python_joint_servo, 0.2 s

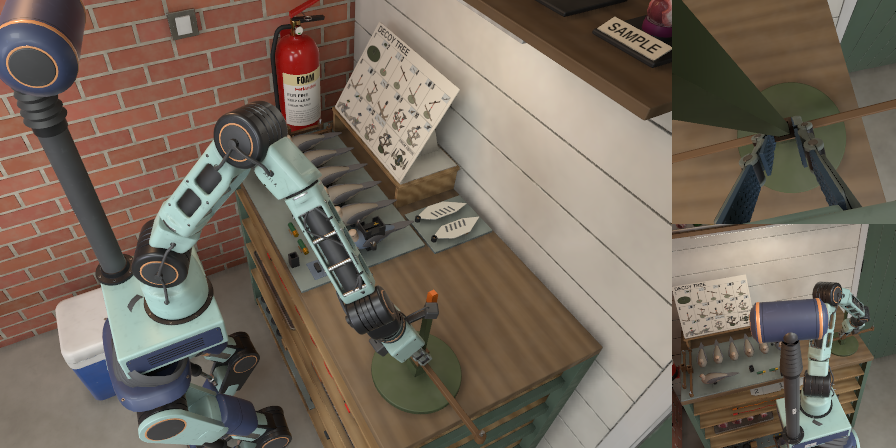R joints 22 31 -33 114 68 43 -107, 451 -324 92, 48 4 -88, 7 -100 0, 25. Torso joints 327. Base. Camera 35 -785 1092, 30 63 -72, 90 -43 0
arm.servo_j([0.389, 0.536, -0.577, 1.993, 1.186, 0.744, -1.868])
arm.gripper.move(0.025)
torso.move(0.327)
base.move(0.000, 0.000, 0.000)

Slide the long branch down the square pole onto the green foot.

arm.servo_j([0.395, 0.545, -0.568, 1.997, 1.201, 0.736, -1.885])
arm.gripper.move(0.000)
